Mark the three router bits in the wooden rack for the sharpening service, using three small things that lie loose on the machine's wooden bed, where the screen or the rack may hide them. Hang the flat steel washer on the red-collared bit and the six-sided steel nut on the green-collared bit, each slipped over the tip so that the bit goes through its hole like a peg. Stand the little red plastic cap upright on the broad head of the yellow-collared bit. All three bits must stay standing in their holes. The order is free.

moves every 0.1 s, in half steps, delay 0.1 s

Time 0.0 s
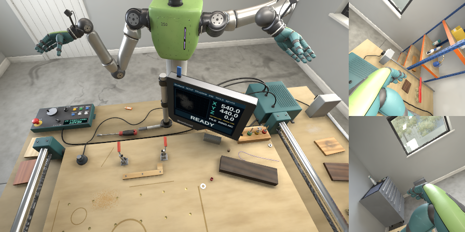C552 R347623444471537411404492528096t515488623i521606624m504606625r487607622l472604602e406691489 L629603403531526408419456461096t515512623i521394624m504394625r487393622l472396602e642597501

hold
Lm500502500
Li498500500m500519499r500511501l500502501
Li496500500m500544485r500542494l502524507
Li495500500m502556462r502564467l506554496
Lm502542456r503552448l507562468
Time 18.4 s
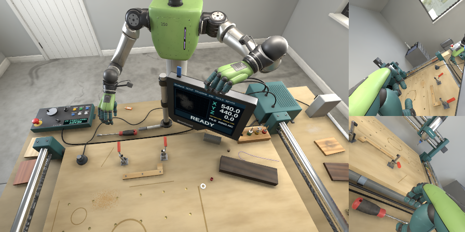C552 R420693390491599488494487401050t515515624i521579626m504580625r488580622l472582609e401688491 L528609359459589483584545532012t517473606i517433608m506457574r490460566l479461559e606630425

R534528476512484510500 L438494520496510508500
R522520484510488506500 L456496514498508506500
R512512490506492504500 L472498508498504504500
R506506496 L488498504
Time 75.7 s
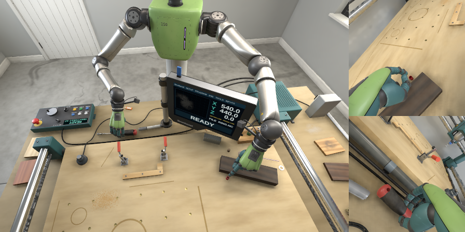C552 R424717387486599494512496401021t516529625i521566625m504564625r488559622l473561610e383672487 L570691327494598518550487586000t533422595i529390622m506460564r490462559l478463554e598631420

Re498496498 L500498500
hold
hold
hold
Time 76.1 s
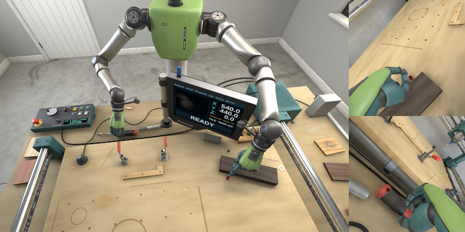C552 R424717387486599494512496401021t516529625i521566625m504564625r488559622l473561610e383671487 L570690327494598518550487586000t533422595i529390622m506460564r490462559l478463554e598631420

Rt500506499i500498500m500497499 L500504500500500498500
Rt501500500i500499500m500499500 L498508502
Rt500499500i500501500m500501500r500501500l500501500 L498514502
Rt500499500i500502500m500502500r500502500l500502500 L500520502
Rt500498500i500503500m500503500r500503500l500503500 L500524502
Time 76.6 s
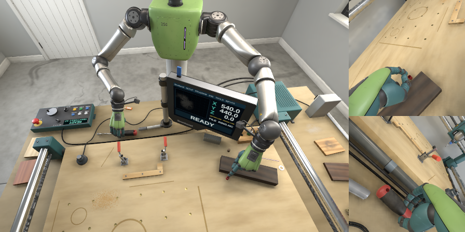C552 R424717387486599494512496401024t516527625i521567625m504565626r488559622l473562610e383671487 L570693327495598518550487586000t533422595i529390622m506460564r490462559l478463554e598632420

Rt500498500i500503500m500503500r500504500l500504500 L498524502
Rt499491500i500508500m500508500r500513500l501510500 L498520502
Rt499490499i500510500m500510499l500512500 L500514500
Ri500507500r500510500l500512500 L500508500
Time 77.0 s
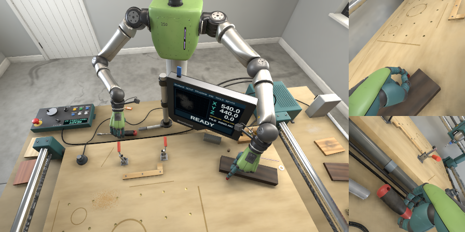C552 R424717387486599494512496401035t515522625i521573625m504571626r488568622l473569610e383671487 L570697328495598518550486586000t533422595i529390622m506460564r490462559l478463554e598634420

Ri500502500r500507500l500508499 L500506500
hold
Rl500502500
hold
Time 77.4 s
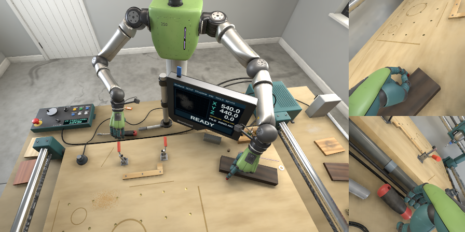C552 R424717387486599494512495401046t515516624i521577625m504577625r488577622l473580609e383671487 L570698328495598518550487586000t533422595i529390621m506460564r490462559l478463554e598634420

Li500500499
hold
L502502498
L504500496500498498500i500501500
L506500494
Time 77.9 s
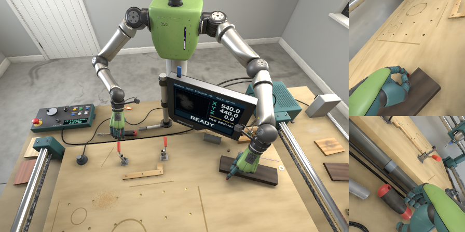C552 R424717387486599494512496401046t515516624i521577625m504577625r488578622l473580610e383671487 L570698328495598518549487586000t533422595i529389620m506460564r490462559l478463554e597634420

L508500492500498498500
Li499500501
hold
Li499502501
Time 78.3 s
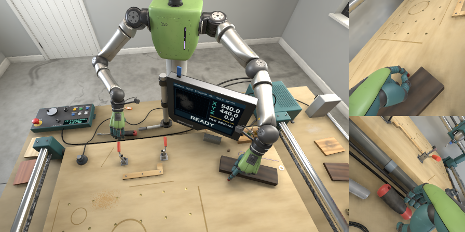C552 R424717387486599494512496401046t515516624i521577625m504577625r488578622l473580610e383671487 L571698326495598518548487587000t533422595i529389621m506460564r490462559l478463554e596634420

Li499502501
hold
hold
hold
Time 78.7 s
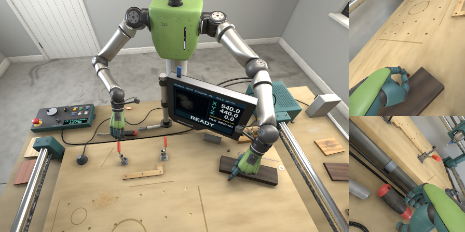C552 R424717387486599494512496401046t515516624i521577625m504577625r488578622l473580610e383671487 L571698326495598518548487587000t533422595i529390621m506460564r490462559l478463554e596634420

L502502500500498500500
L504502498
L508502494500496498500
L508502492500496496500i500502500
L512502490498494496500
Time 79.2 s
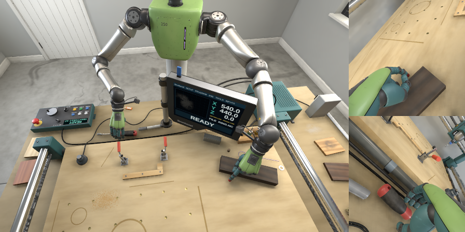C552 R424717387486599494512496401046t515516624i521577625m504577625r488578622l473580610e383671487 L572698325496598517546487588000t533422595i528390622m506460564r490462559l478463554e596634419

L516502488498494496500
L518500488500494496500
L514500486500494496500
L514500486498492496500
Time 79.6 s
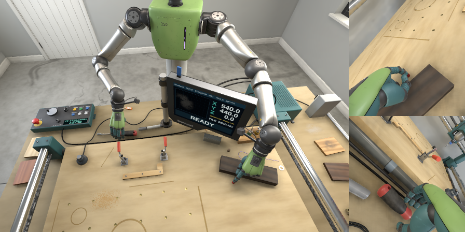C552 R424717387486599494512496401046t515516624i521577625m504577625r488578622l473580610e383671487 L576698323497599516542487590000t533422595i529391621m506460564r490462559l478463554e593633418

L516502486496494496500i500502501
L518500486496494496500i500500501
L514500486498494496500i500501501
L514500488496494496500i500499500
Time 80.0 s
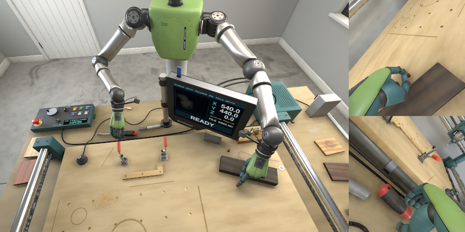C552 R424717387486599494512496401046t515516624i521577625m504577625r488578622l473580610e383671487 L579698320499599513537488592000t533422595i529391622m506460564r490462559l478463554e591633417

L516502488496494496500
L518502488496494496500
L514500486494494496500
L512500488494494496500
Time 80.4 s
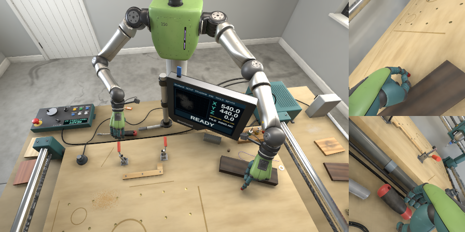C552 R424717387486599494512496401046t515516624i521577625m504577625r488578622l473580610e383671487 L583698317501600510533490594000t533422595i529391622m506460564r490462559l478463554e590633417

L510502490496496496500
L506502494i500499500
L504502496498498498500
hold
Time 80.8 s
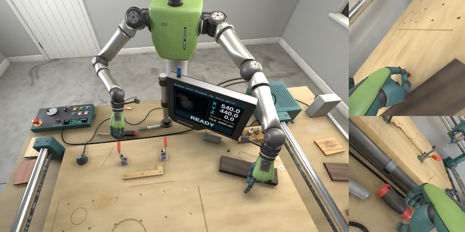C552 R424717387486599494512496401046t515516624i521577625m504577625r488578622l473580610e383671487 L585698315503600507530492595000t533422595i529390622m506460564r490462559l478463554e589634416

Li500500499
L500500500
Li499500499
hold
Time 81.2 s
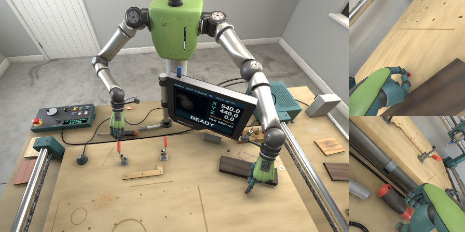C552 R424717387486599494512496401046t515516624i521577625m504577625r488578622l473580610e383671487 L585699315503600507530493595000t533422595i529390621m506460564r490462559l478463554e589634416

Li500500501
hold
hold
hold
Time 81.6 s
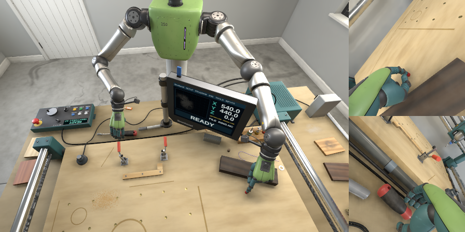C552 R424717387486599494512496401046t515516624i521577625m504577625r488578622l473580610e383671487 L585699315503600507530493595000t533422595i529389621m506460564r490462559l478463554e589634416

L500498500i500500499
L500496500i500499499
L502490500i500501500
L504482502
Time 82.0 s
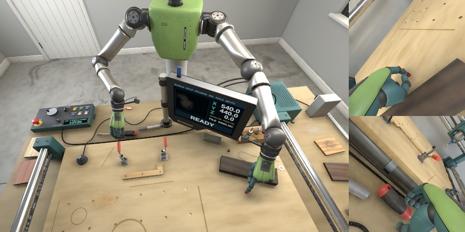C552 R424717387486599494512496401046t515516624i521577625m504577625r488578622l473580610e383671487 L585697315503600507530493595000t533422595i529389621m506460564r490462559l478463554e590633417

L510472506
L516464510
L520462510
L520464510
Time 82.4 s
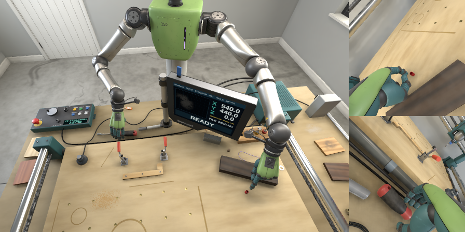C552 R424717387486599494512495401046t515516624i521577625m504577625r488578622l473580610e383671487 L588690317504600507530493595000t533422595i529391621m506460564r490462559l478463554e596629419

L516474510
L512482508
L506492504
L502498500
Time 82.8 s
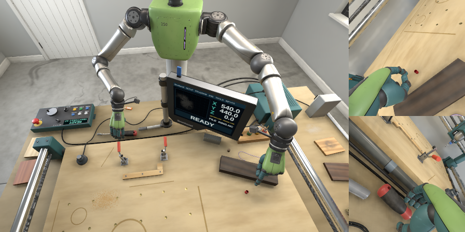C552 R424717387486599494512496401046t515516624i521577625m504577625r488578622l473580610e383671487 L591686318504600507530493595000t533422595i529391621m506460564r490462559l478463554e600627421

hold
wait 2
Lt500507508i498500501m500500501
Lt497528524i493501501m500499503r500500501
Lt491557531i491503502m500499505r500499503l501500501
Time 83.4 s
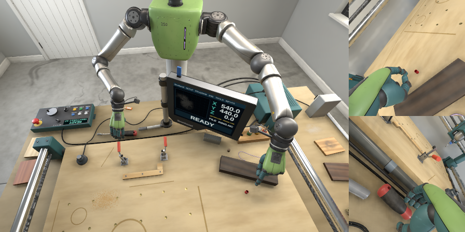C552 R424717387486599494512496401046t515516624i521577625m504577625r488578622l473580610e383671487 L591686318503600507530493595000t532429603i526390622m506460565r490462559l478463554e600627421

Lt485578521i490504501m500497508r500498506l501500502
Lt486559508i492503501m501498506r500498506l501498505
Lt490539497m500498505
Lt495517496i498501500
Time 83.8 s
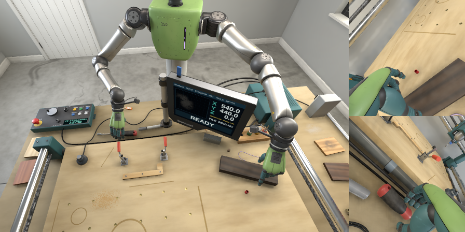C552 R424717387486599494512496401046t515516624i521577625m504577625r488578622l473580610e383671487 L591686318503600507530493595063t517504625i515394623m506457573r490461565l479461559e600627421

Lr500499501
hold
hold
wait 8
R500494500 L508500502t500490502i500512502
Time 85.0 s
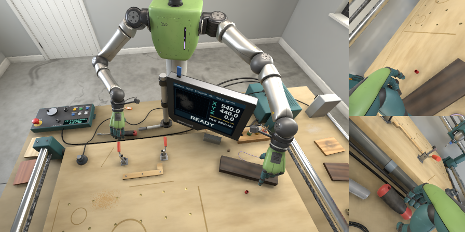C552 R424717387486599494512496401046t515516624i521577625m504577625r488578622l473580610e383671487 L591686318503600507530493595071t515512623i515395623m506457574r491460566l479461560e600627421

R500488500 L520500506498500498500t500484501i500517498
R500478502 L540502510496500496500t500484499i500517495
R498468506 L558504514496500496500t500488493i500513487
R496454516 L572506520494500496500t500489486i501512485
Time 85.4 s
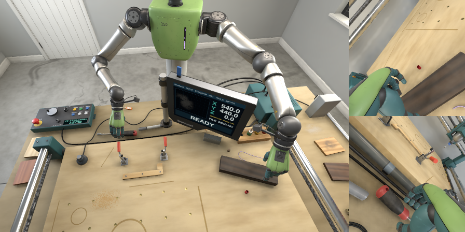C552 R424713387486599494512495401046t515516624i521577625m504577625r488578622l473580610e382670486 L599686320506600505530494595043t515494622i515415618m506457574r491460566l479461560e605627423

R494446526 L582510524492502494500t501490485i501511489
R492442536 L586516526492502492500t501490488i501509495
R488442544 L582524524492502494500t501495494i501503499
R488442548 L568528520494502496500t500497498i500503500
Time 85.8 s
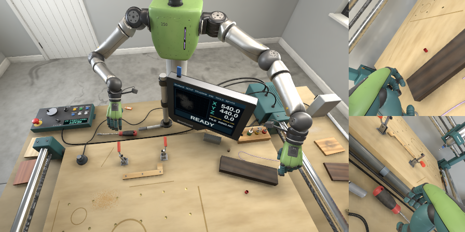C552 R422701395486599494512495401046t515516624i521577625m504577625r488578622l473580610e376664491 L617690325510599498531498595025t516482607i517427608m506457574r491460566l479461560e614629431

R488442550 L556530516496502496500t500495500
R490450544 L536524510496502496500t500497500i500503499
R490460536e476466522 L520516506t500499500i500501500
R494472524e482474514 L508508504i500502500
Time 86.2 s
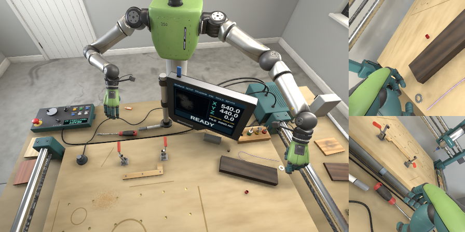C552 R420690404486599494512495401046t515516624i521577625m504577625r488578622l473580610e370657497 L626695327513599496532500595021t516479606i517430607m506457574r491460566l479461560e616632433

R496484514 Lt501496499i501505499m500500498r500500498l500500498
R498492508 Lt501498500i500499500m500500501r499500500l500501500
Lm500500501l500500501
Lr500500501l500500501
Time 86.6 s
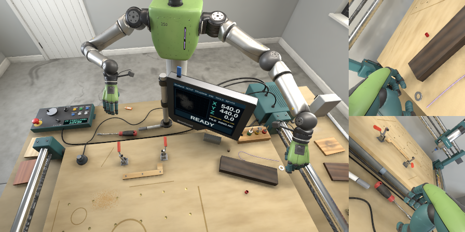C552 R420687406486599494512496401046t515516624i521577625m504577625r488578622l473580610e369655498 L626695328513599496531500595019t517477606i517430607m506457574r490460565l479461559e616632433

hold
hold
L500504500
L500510498
L500516498
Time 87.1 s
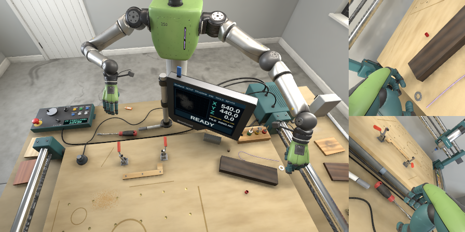C552 R420687406486599494512496401046t515516624i521577625m504577625r488578622l473580610e369655498 L626696328513599496531500595020t517477606i517429607m506457574r490460566l478461560e615633433

L500522500
L500530500
L500534500500502498500
L500530500
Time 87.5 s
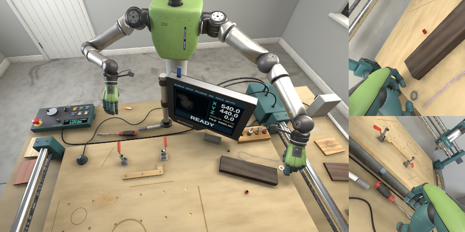C552 R420687406486599494512496401046t515516624i521577625m504577625r488578622l473580610e369655498 L626702327513599496532500595020t517477606i517429607m506457574r490460566l478461560e613636432

L500524500500500500500
L500518500
L500512498
L500506498
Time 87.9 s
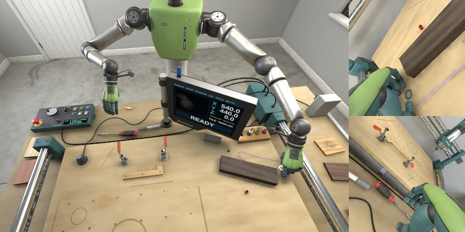C552 R420687406486599494512496401046t515516624i521577625m504577625r488578622l473580610e369655498 L626706327513599496532500595020t517477606i517429607m506457574r490460566l478461560e611638431

L500504500
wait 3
L500502500
Lt500495500i500505501
hold
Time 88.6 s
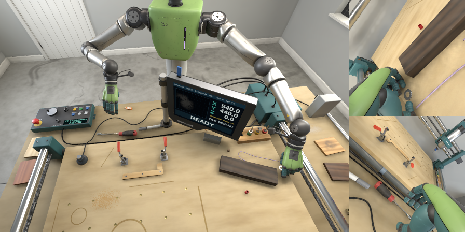C552 R420687406486599494512496401046t515516624i521577625m504577625r488578622l473580610e369655498 L626706327513599495532500595019t517477606i517429607m506457574r490460566l478461560e611638430

hold
Li500505500
Lt500499500i500505500
Lt501499500i501505500
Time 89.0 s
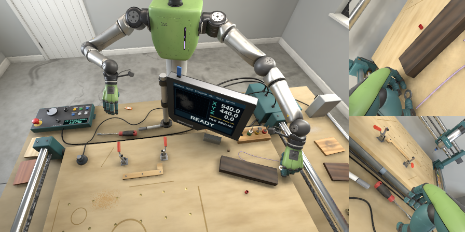C552 R420687406486599494512496401046t515516624i521577625m504577625r488578622l473580610e369655498 L626706327513599495532500595011t517472607i518435608m506457574r490460566l479461560e611638430

Lt501497500i501505500
Lt500497500i500505500
Lt500500499i500501500
Lt500498498i500503498m500500499r500500499l500500499
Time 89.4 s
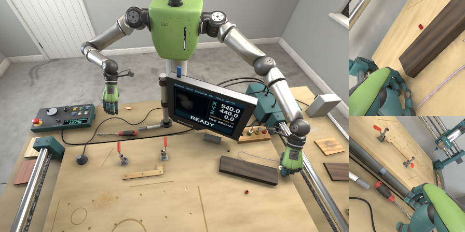C552 R420687406486599494512496401046t515516624i521577625m504577625r488578622l473580610e369655498 L626706327513599496532500595009t517472607i518438608m506457574r490460566l479461560e611638430

Lt500497498m500500497r500500497l501500497
Lt500496499i501504499
Lm500500497r500500497
Lm500500497r500500497l501500497
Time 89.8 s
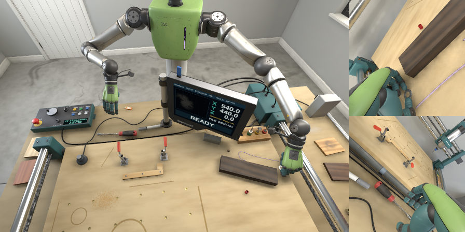C552 R420687406486599494512496401046t515516624i521577625m504577625r488578622l473580610e369655498 L626706327513599496532500595009t518471607i518437608m506457571r490460563l479461557e611638430

Lt500497498m500500497
Lm500500497r500500497
Lm501500497l500499498
hold
L500500500i500505498m500499498r499499498
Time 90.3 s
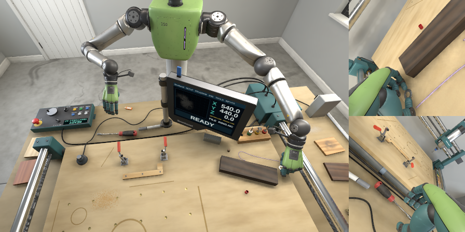C552 R420687406486599494512496401046t515516624i521577625m504577625r488578622l473580610e369655498 L626706327513599496532500595009t518471607i518437608m507457567r491460559l479460553e611638430

L500494500
L500486500m500499498l500499499
L498474504
L496464510500502500500r500498499
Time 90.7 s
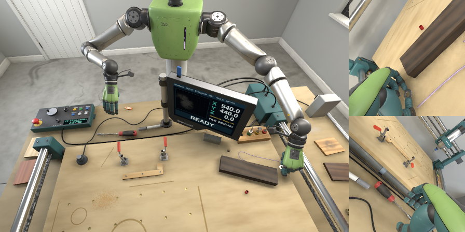C552 R420687406486599494512496401046t515516624i521577625m504577625r488578622l473580610e369655498 L626704328514599496532500595009t518471607i518437608m507456565r490459558l479459552e613636432

L496458522502506502500
L492454538502510504500
L486450556502512504500
L482452570504514504500
